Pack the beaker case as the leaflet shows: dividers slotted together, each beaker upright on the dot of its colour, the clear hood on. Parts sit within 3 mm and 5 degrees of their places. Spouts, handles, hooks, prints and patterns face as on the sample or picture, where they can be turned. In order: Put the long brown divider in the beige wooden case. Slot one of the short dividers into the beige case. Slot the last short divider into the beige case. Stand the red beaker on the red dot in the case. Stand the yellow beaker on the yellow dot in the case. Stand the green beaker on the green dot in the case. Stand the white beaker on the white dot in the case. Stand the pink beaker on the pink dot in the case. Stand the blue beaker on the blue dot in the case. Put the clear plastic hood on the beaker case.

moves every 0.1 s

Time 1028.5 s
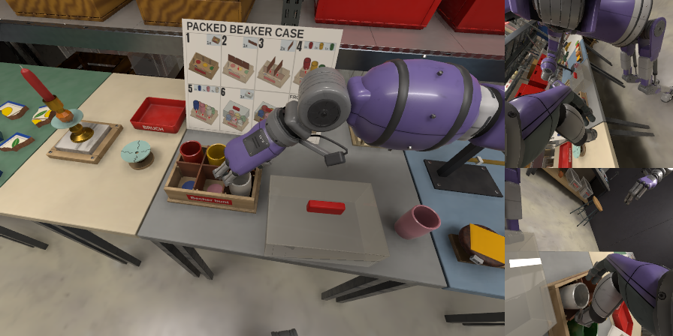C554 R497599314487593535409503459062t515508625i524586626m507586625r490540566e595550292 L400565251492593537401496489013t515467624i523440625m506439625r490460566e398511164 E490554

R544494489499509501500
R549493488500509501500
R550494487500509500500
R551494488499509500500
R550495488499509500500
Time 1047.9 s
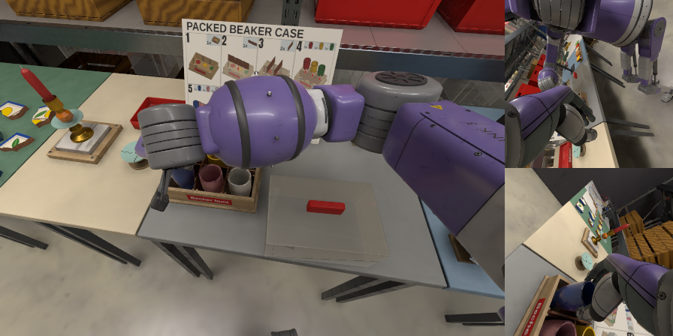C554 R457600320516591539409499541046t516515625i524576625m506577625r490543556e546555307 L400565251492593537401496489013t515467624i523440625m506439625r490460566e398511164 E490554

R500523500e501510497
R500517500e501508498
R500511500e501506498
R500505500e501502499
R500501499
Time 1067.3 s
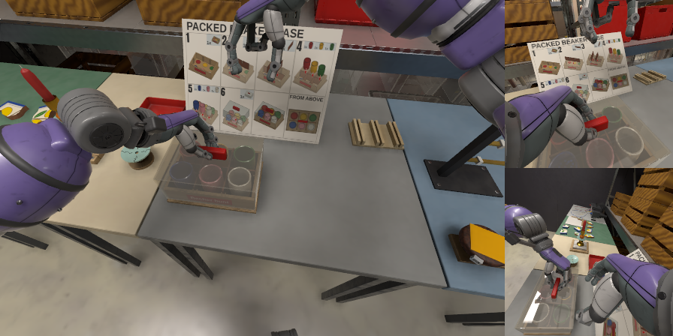C554 R499560345491595470411506545057t515511624i524582625m507583626r490540566e578540304 L475598327546589493483501402011t515466624i524440625m506440624r490457556e397573253 E490554

L500505500t499500500i500501500m500501500
Lt500501500i500499500m500499500
Lt500501500i500498500m500498500
Lt500501500i500497500m500498500
Lt500502500i500497500m500497500
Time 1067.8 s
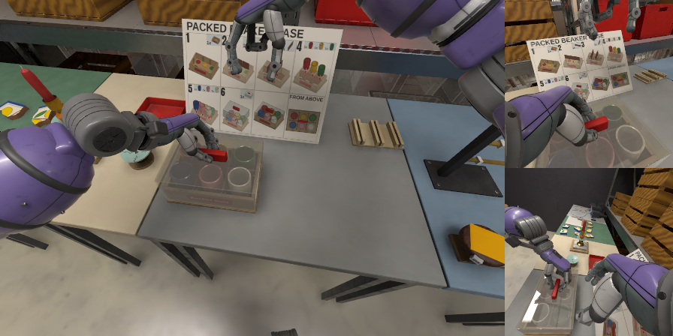C554 R499560345491595470411506545057t515511624i524582625m507583626r490540566e578540304 L475599327546589493483502402017t515469625i524437625m506438624r490457556e397574253 E490554

Lt500505499i500497500m500496500r500501504
Li500497500r500502506
Lt500503500m500497501r500502507
L500496499r500501505
L500487499r500500504
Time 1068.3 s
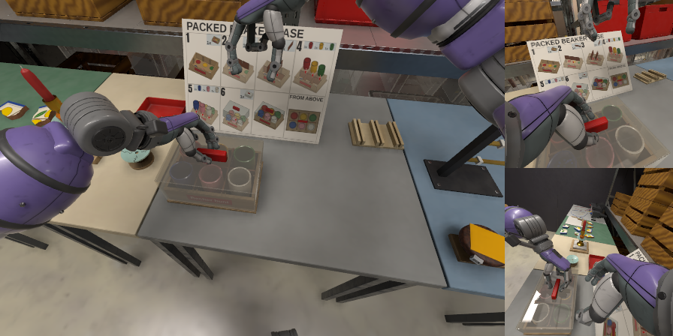C554 R499560345491595470411506545057t515511624i524582625m507583626r490540566e578540304 L475598326546589493483502401025t515473624i524433625m506433625r490460564e397573253 E490554

L498481500
L497481500500499501500
L493480499
L487476499499500501500
L485478499499500502500
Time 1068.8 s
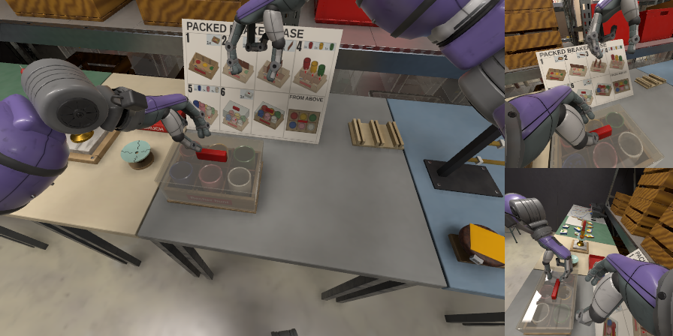C554 R499560345491595470411506545057t515511624i524582625m507583626r490540566e578540304 L470586326544589493484501401025t515473624i524433625m506433625r490459566e395568254 E490554

L487484499499500502500
L492492499
hold
L499500500
hold
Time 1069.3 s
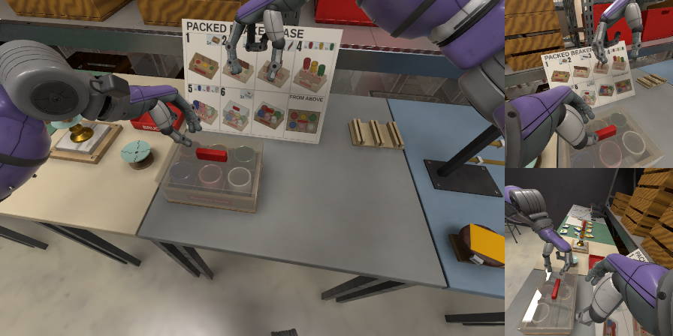C554 R499560345491595470411506545057t515511624i524582625m507583626r490540566e578540304 L467583326543590493484500401025t515473624i524433625m506433625r490459566e393565254 E490554

hold
hold
hold
hold
hold
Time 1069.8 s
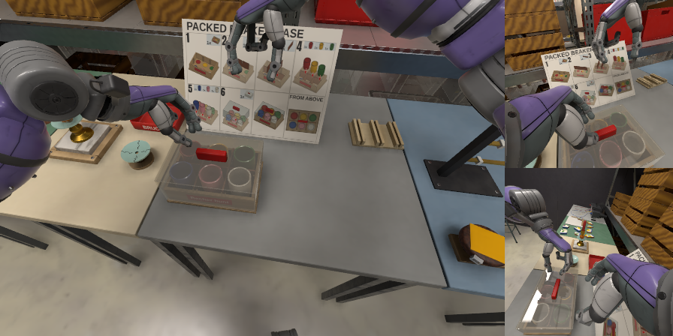C554 R499560345491595470411506545057t515511624i524582625m507583626r490540566e578540304 L467583326543590493484500401025t515473624i524433625m506433625r490459566e393565254 E490554

done
